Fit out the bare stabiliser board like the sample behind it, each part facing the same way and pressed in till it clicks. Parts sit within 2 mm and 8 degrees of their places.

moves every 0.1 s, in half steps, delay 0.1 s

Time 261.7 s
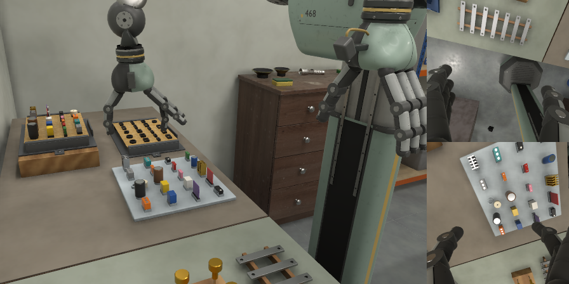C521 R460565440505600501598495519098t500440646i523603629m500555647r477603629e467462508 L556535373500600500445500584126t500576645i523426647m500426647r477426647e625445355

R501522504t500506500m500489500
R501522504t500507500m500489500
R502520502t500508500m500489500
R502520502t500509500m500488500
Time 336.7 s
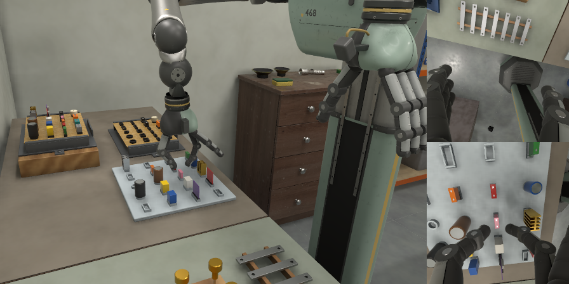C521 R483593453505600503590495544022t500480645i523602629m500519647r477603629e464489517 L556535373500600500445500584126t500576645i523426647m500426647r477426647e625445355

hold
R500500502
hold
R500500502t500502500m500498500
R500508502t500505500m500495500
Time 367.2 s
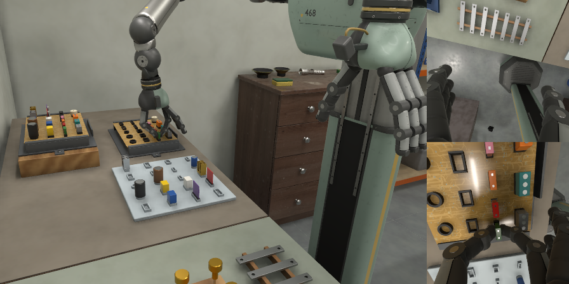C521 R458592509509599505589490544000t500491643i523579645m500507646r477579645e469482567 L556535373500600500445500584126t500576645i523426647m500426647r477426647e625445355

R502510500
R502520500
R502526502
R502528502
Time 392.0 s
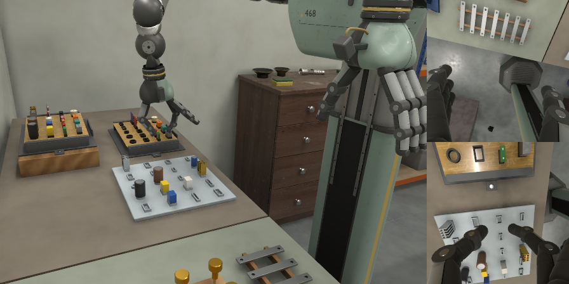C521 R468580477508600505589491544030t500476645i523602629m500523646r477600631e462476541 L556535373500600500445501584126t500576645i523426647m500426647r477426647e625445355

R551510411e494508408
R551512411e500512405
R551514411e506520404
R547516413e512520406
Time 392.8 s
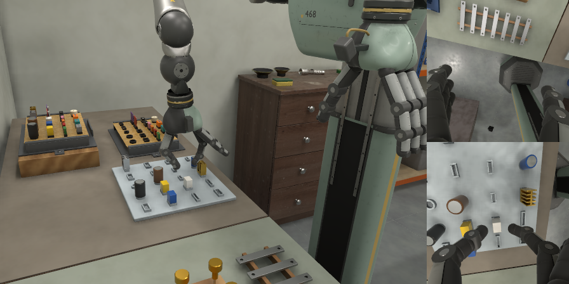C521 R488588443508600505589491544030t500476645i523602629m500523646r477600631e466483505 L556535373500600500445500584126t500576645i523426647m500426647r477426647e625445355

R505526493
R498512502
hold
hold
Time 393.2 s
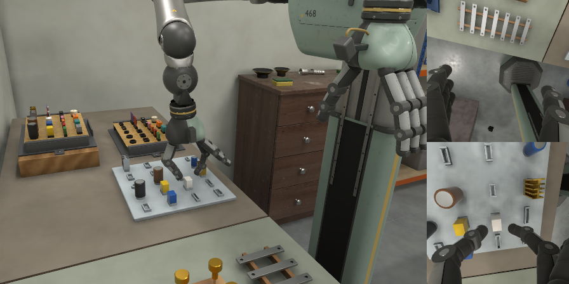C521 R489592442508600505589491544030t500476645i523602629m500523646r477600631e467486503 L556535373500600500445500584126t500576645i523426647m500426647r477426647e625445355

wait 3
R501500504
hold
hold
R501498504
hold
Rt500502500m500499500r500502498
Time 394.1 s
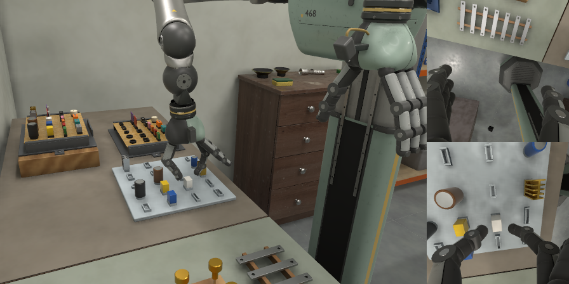C521 R489592442508600505589491544030t500476645i523602629m500523646r477600631e467486503 L556535373500600500445500584126t500576645i523426647m500426647r477426647e625445355

R500506502t500505500m500496500
R500514502t500505500
R501518504t500505500m500496500
R499514504t500505500m500496500
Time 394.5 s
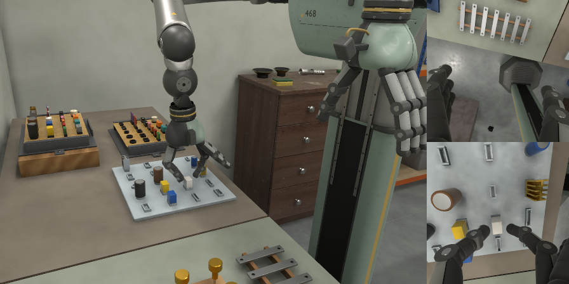C521 R489595442508600505589491544022t500480645i523602629m500519646r477600632e467487503 L556535373500600500445500584126t500576645i523426647m500426647r477426647e625445355

R500508502t500505500m500496500
R500502502t500505500m500496500
Rt500505500m500496500
Rt500501500m500499500
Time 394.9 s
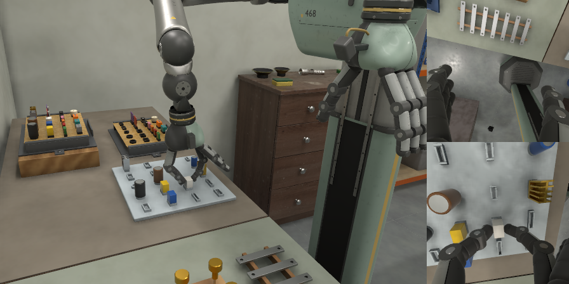C521 R489596442508600505589491544014t500485645i523602629m500516647r477600632e467488503 L556535373500600500445500584126t500576645i523426647m500426647r477426647e625445355

Rt500508497i500498502m500487495r500502499
Rt500516492i500494505m500475488r500499501
Rt500524487m500464479r500496504
R502488502t500532480i500494505m500456468r500494505
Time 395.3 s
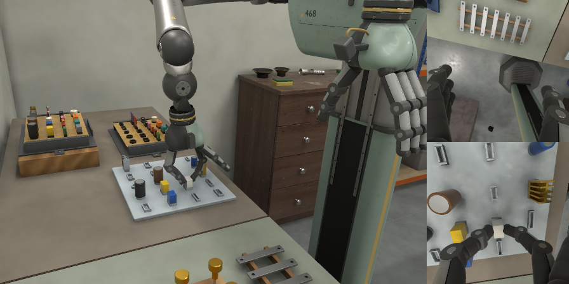C521 R489596442508600505589491544010t500486644i523598633m500514646r477599632e467488503 L556535373500600500445500584126t500576645i523426647m500426647r477426647e625445355

R501476504t500532480i500494505m500455467r500494505
R496462513t500532480i500493505m500454466r500494505
R489454526i500493505r500494504
R476452550
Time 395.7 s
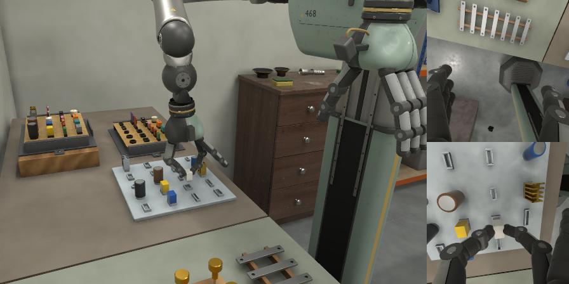C521 R487589444507600504589492544009t500487644i523591639m500514646r477591638e466484506 L556535373500600500445500584126t500576645i523426647m500426647r477426647e625445355

R465458571i500495503r500497502
R455464585r500496503
R453474589e487472586
R452480595i500496502r500498501
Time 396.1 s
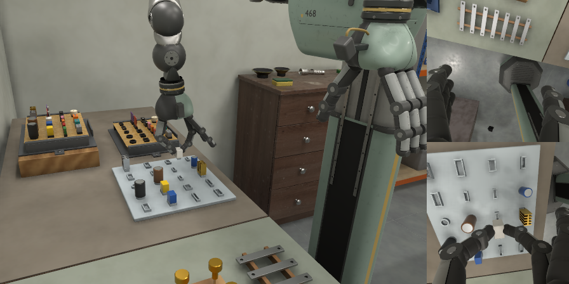C521 R478581461507600504589492544009t500487644i523586641m500514646r477587641e462478525 L556535373500600500445500584126t500576645i523426647m500426647r477426647e625445355

R452484593r500501499
R450490593
R450492593i500497502
R451494591
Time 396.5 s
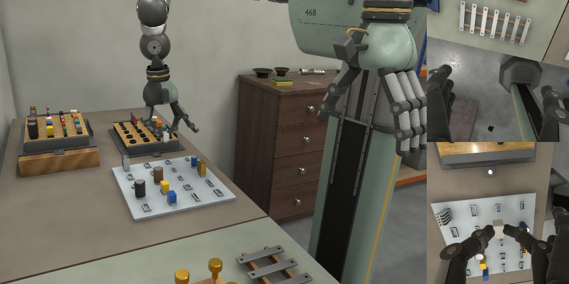C521 R466579481507600505589492544009t500487644i523583643m500514646r477584643e463475545 L556535373500600500445500584126t500576645i523426647m500426647r477426647e625445355

R451496591
R449498591e519496568
R448502594i500501499m500454465e521496568
R449504591e522500560
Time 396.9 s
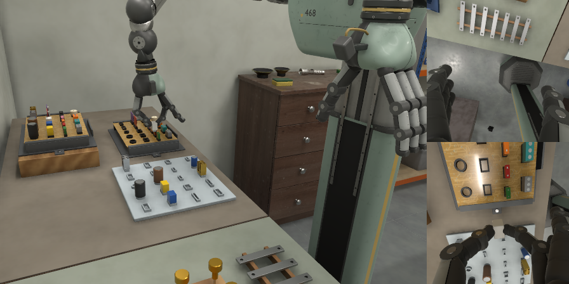C521 R454579500507600505589492544009t500487644i523581644m500514646r477584643e467475561 L556535373500600500445500584126t500576645i523426647m500426647r477426647e625445355

R450508593e522504558
R453512587i500499500e520508544
R455516585e517506540
R464522567i500497501
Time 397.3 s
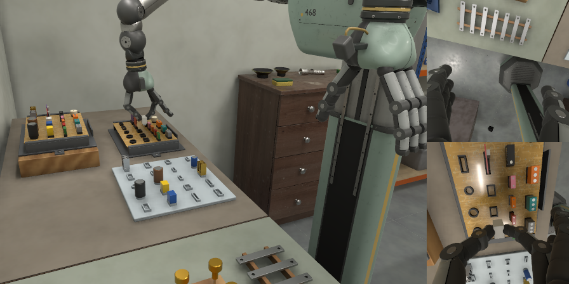C521 R443582519507600505589491544009t500487644i523581644m500514646r477584643e472476573 L556535373500600500445501584126t500576645i523426647m500426647r477426647e625445355

R472524550i500497501
R488526528
R497520508
hold
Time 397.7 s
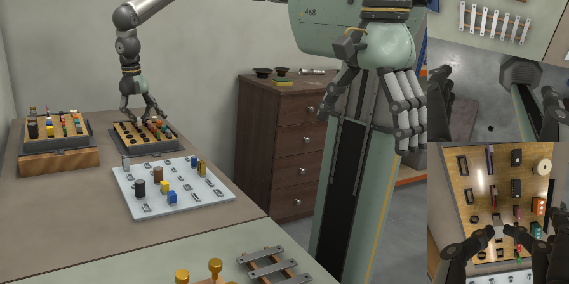C521 R439587526507600506589491544009t500487644i523578645m500514646r477584643e472478574 L556535373500600500445501584126t500576645i523426647m500426647r477426647e625444355

R502502500
hold
hold
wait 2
R504498497
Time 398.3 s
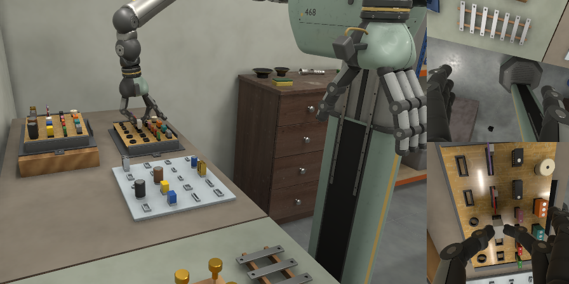C521 R439588526507600506589491544009t500487644i523578645m500514646r477584643e472478574 L556535373500600500445501584126t500576645i523426647m500426647r477426647e625444355

hold
hold
R502498500
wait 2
R502502500
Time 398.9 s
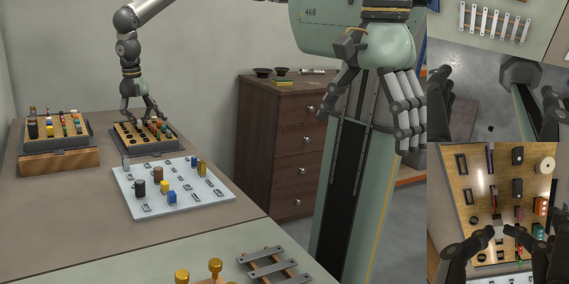C521 R439588526507600506589491544009t500487644i523578645m500514646r477584643e472478574 L556535373500600500445501584126t500576645i523426647m500426647r477426647e625444355

R500506500
R500510502
R502512502
R502518502
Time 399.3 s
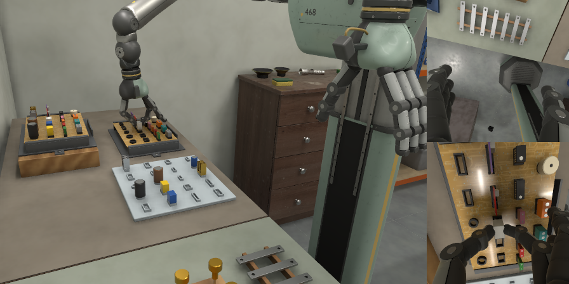C521 R439590526507600506589491544009t500488644i523578645m500514646r477584643e472479573 L556535373500600500445500584126t500576645i523426647m500426647r477426647e625444355

R502526502
R500534502
R500536502500498500500
R504520501m500453467
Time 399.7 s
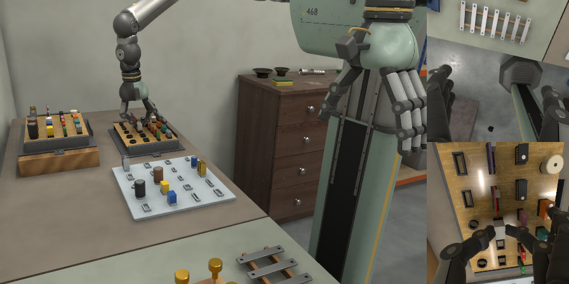C521 R439592526507600506589491544008t500489642i523579644m500515645r477584643e471480572 L557535373500600500445500584126t500576645i523426647m500426647r477426647e624444355

R504498503
R504496503
R504496501
hold
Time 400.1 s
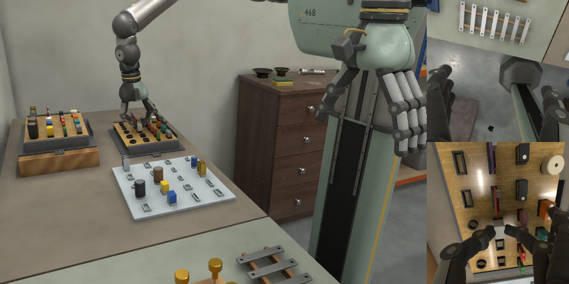C521 R439591526507600506589491545009t500488643i523578645m500515645r477584643e472480573 L556535373500600500445501584126t500576645i523426647m500426647r477426647e625445355

hold
R502498500t500524487m500462478r500504498
R502500500t500509496m500486495r500501499
Rt500499500m500500501r500499500
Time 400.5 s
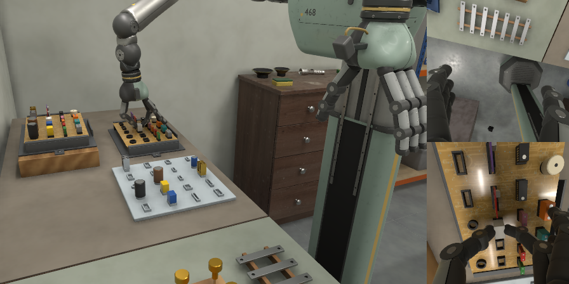C521 R439591526507600506589491545010t500488643i523578645m500515645r477586642e472480573 L556535373500600500445500584126t500576645i523426647m500426647r477426647e625444355

Rm500501500r500499501
R502500502r500497502
R502496502t500500499m500500499
R502488502t500496500i500504498m500502500r500503498
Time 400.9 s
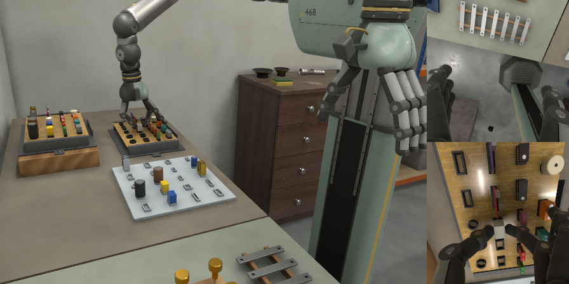C521 R439591526507600506589491545014t500486644i523578645m500517646r477583644e472480573 L556535373500600500445501584126t500576645i523426647m500426647r477426647e625444355

R504476499t500491500i500511494m500506500r500510494
R505460493t500489501i500517490m500507501
R510452483t500492501i500516490m500504501r500510493
R520458453t500496501i500513491r500509493e489480479
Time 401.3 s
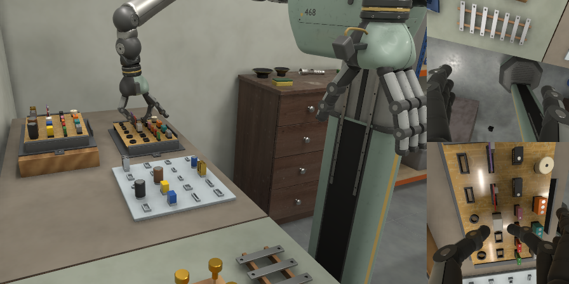C521 R440584524507600506589492545029t500477644i523593637m500523646r477592638e473478575 L556535373500600499445501584126t500576645i523426647m500426647r477426647e625444355

R532470423i500508494r500508493e478482456
R538480406500500498500i500506496r500507494e472488441
R542488402r500505495
R542494402
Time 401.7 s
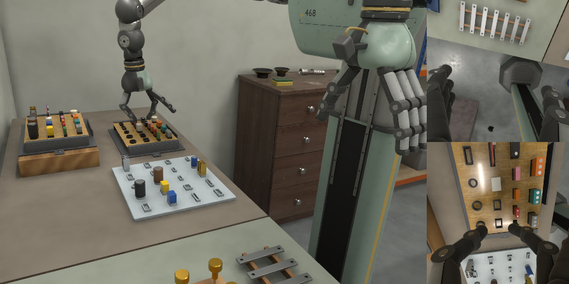C521 R447579506507600505589491545030t500475645i523602630m500523647r477601631e468475564 L556535373500600500445501584126t500576645i523426647m500426647r477426647e625445355

R541496400
R542498402i500502498
R541500400e480500412
R540502402r500500501e484500411
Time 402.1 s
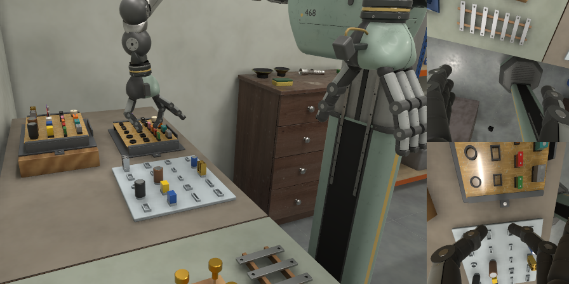C521 R457579484507600505589491545030t500475645i523601631m500523647r477602629e463475547 L556535373500600499445501584126t500576645i523426647m500426647r477426647e625445355

R539502400e490506407
R540504402r500500501e494508408
R540504402
R541506400
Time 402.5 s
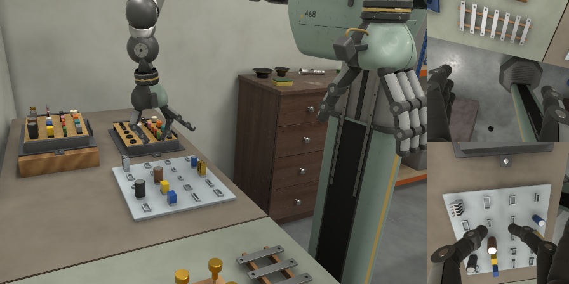C521 R466580462508600505589491545030t500475645i523601631m500523647r477602630e462476526 L556535373500600500445501584126t500576645i523426647m500426647r477426647e625445355

R540510404r500501499
R540512402
R538514402
R538516404498500502500
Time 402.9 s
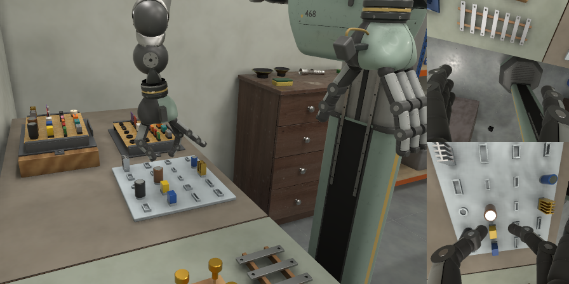C521 R475583441508600505589491545030t500475645i523601631m500523647r477601631e466480506 L556535373500600500445500584126t500576645i523426647m500426647r477426647e625445355

R535520413
R529524428
R520528449e533516441
R510528472
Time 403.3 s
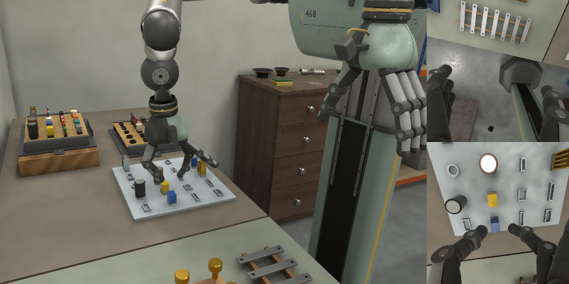C521 R481589425508600505589491544030t500475645i523601631m500523647r477601631e473485489 L556535373500600500445500584126t500576645i523426647m500426647r477426647e625445355

R503524494
R501514504
hold
hold
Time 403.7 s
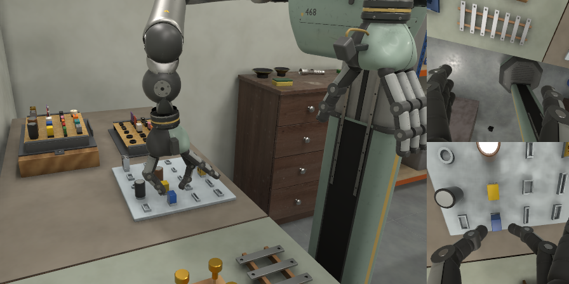C521 R482592424508600504589491544030t500475645i523601631m500523647r477601631e475487488 L556535373500600500445500584126t500576645i523426647m500426647r477426647e625444355

hold
hold
hold
R499500504
hold
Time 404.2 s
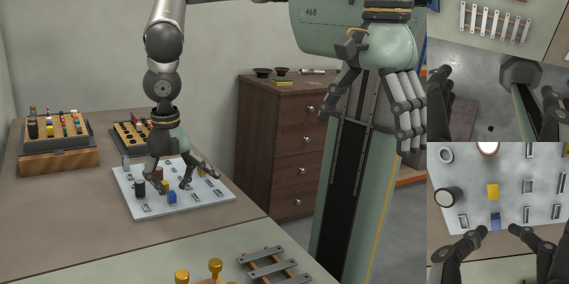C521 R482592423507600504589491544030t500475645i523601631m500523647r477601631e474487488 L556535373500600500445500584126t500576645i523426647m500426647r477426647e625444355

hold
R503498504
hold
Rt500501500i500502498m500498500
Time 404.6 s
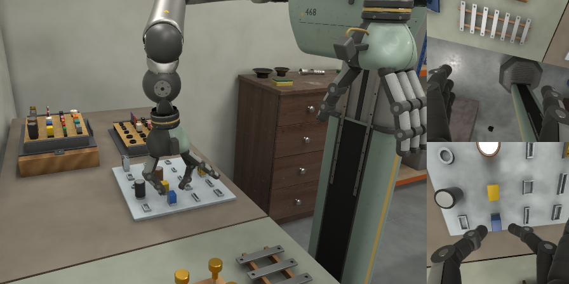C521 R482593424507600504589491544030t500475645i523601631m500523647r477601631e474487488 L556535373500600500445500584126t500576645i523426647m500426647r477426647e625444355

R500506502t500505500m500495500
R498514502m500495500
R500518502m500495500
R500514502t500504500m500495500
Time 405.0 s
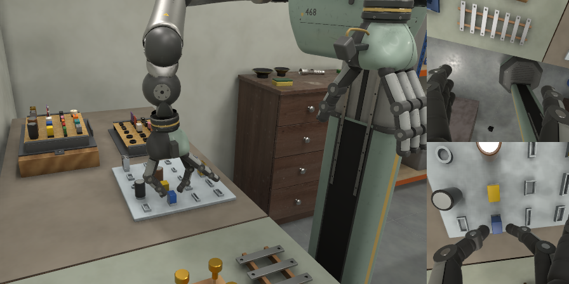C521 R482595423508600504589491544021t500479645i523600631m500518647r477601631e475488487 L556535373500600500445500584126t500576645i523426647m500426647r477426647e625444355

R501508504t500504500m500495500
R501502504t500504500m500495500
Rt500504500m500495500
Rt500501500m500498499
Rt500508497i500501499m500486494r500499500
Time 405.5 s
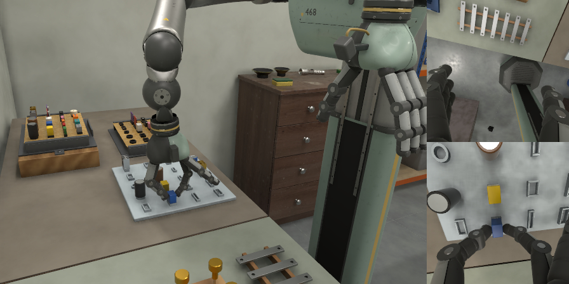C521 R482596424508600504589491544013t500483645i523600631m500514647r477601631e475489487 L556535373500600500445500584126t500576645i523426647m500426647r477426647e625444355

Rt500516493i500498502m500474487r500497502
Rt500525487i500495504m500464477r500495504
R500488502t500532481i500494505m500456467r500495504
R501476504t500532480i500493505m500456465r500496503
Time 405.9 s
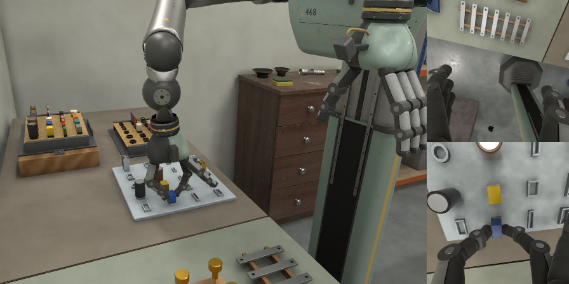C521 R482596424508600504589491544010t500484644i523597634m500511646r477594636e475489487 L556535373500600500445500584126t500576645i523426647m500426647r477426647e625444355

R498462514t500533480i500494504m500455465r500497502
R492452529t500532481i500495503r500498501
R483452555i500494504m500454464r500499500
R474456578i500494504
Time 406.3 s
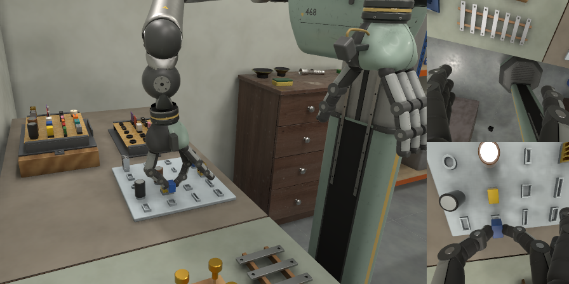C521 R480588427507600504589492544009t500485644i523590639m500512646r477587641e470483495 L556535373500600500445500584126t500576645i523426647m500426647r477426647e625444355

R468466593
R465472599
R465478603
R465482603
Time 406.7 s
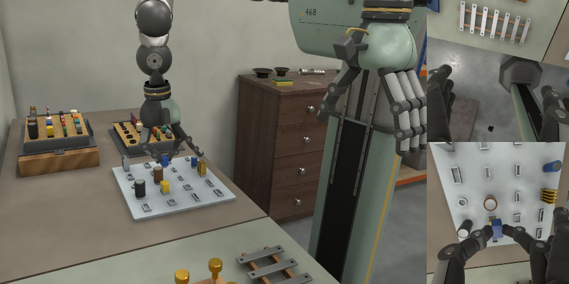C521 R472581447507600504589492545009t500485644i523584643m500512646r477584643e463478515 L556535373500600500445500584126t500576645i523426647m500426647r477426647e625444355

R465488603500500498500e490486594
R461492604e496484591
R463494606
R463496604
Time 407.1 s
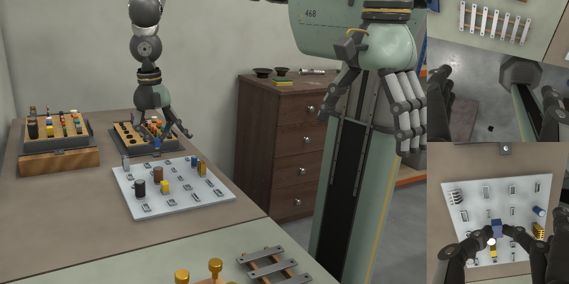C521 R463579469507600503589492545009t500485644i523584643m500512646r477584643e462475537 L556535373500600500445500584126t500576645i523426647m500426647r477426647e625445355

R463500604
R463500602
R465504601
R463508602
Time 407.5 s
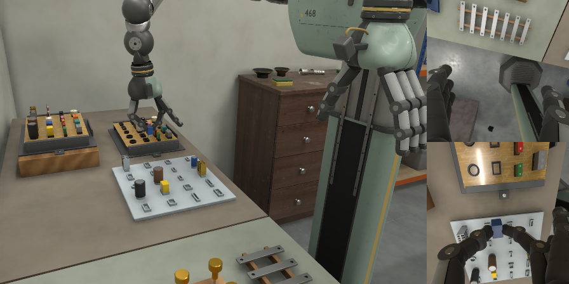C521 R454579491507600504589492545009t500485644i523584643m500511646r477584643e465475556 L556535373500600500445500584126t500576645i523426647m500426647r477426647e625445355

R464512597e521502570
R468516591e521502556
R473522574e515506540
R481524553498500502500e513510524
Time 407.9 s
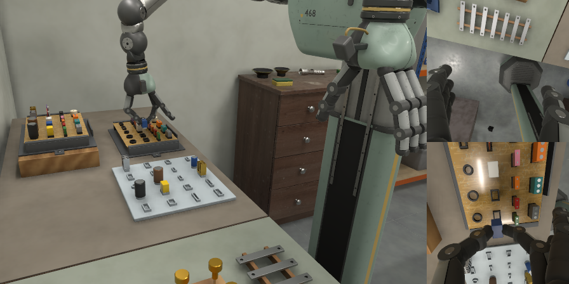C521 R446582511507600504589492545009t500485644i523584643m500511646r477584643e470477569 L556535373500600500445500584126t500576645i523426647m500426647r477426647e625445355

R490524530
R497522510
R502512500
hold
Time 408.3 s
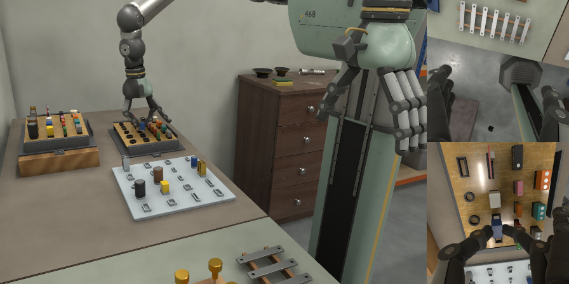C521 R444587516507600503589493545009t500485644i523584643m500511646r477584643e471478571 L556535373500600500445501584126t500576645i523426647m500426647r477426647e625445355

R502498500
hold
hold
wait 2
R504498497
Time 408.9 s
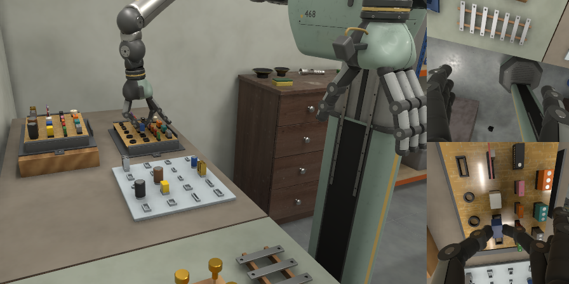C521 R444588516507600503589493545009t500485644i523584643m500511646r477584643e471478571 L556535373500600500445501584126t500576645i523426647m500426647r477426647e625445355

hold
hold
hold
R504502501
R504506501
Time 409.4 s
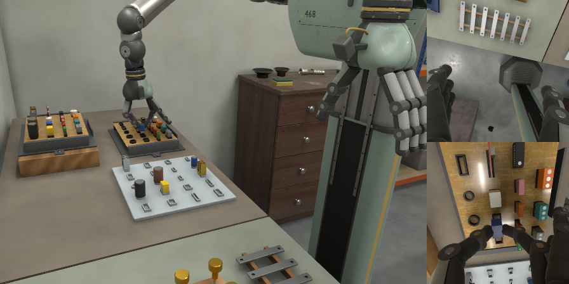C521 R444588516506600503589493545009t500485644i523584643m500511646r477584643e470478571 L556535373500600500445501584126t500576645i523426647m500426647r477426647e625445355

R504510501
R502512502
R502518502
R500524500
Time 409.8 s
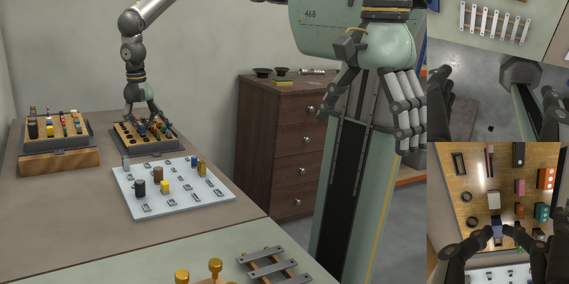C521 R445590516507600503589493545009t500485643i523584643m500512646r477584643e470479570 L556535373500600500445500584126t500576645i523426647m500426647r477426647e625445355

R500532502
R500534502
R502512502
R503496504i500500499m500453465r500504497
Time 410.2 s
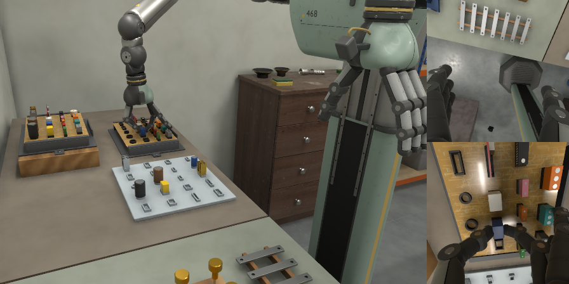C521 R444592516506600503589493545008t500487643i523585642m500512645r477585643e470480569 L557535373500600500445500584126t500576645i523426647m500426647r477426647e625445355

R502494502
Ri500499500
Ri500496502
R502496502i500494503
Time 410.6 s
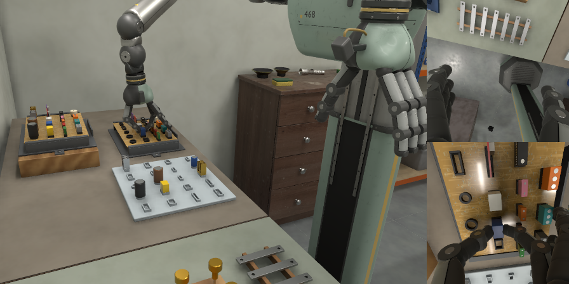C521 R445591516507600503589492545009t500486643i523584642m500512645r477584643e470480570 L556535373500600500445501584126t500576645i523426647m500426647r477426647e625445355

Rt500524487i500497502m500462476r500504498
Rt500509496i500501499m500486494r500501499
R502498502t500499500i500503498m500500501r500501500
Rm500501500r500499501
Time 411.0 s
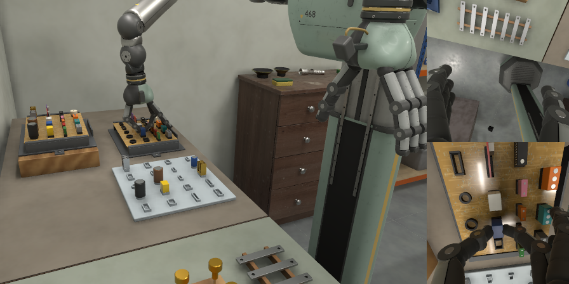C521 R445591516507600503589492545010t500485643i523581644m500513646r477585643e470480570 L556535373500600500445500584126t500576645i523426647m500426647r477426647e625445355

Rr500497502
Rt500500499m500500499r500497502
R502496500t500497500i500504498m500503500r500503498
R502488500t500495500m500505500
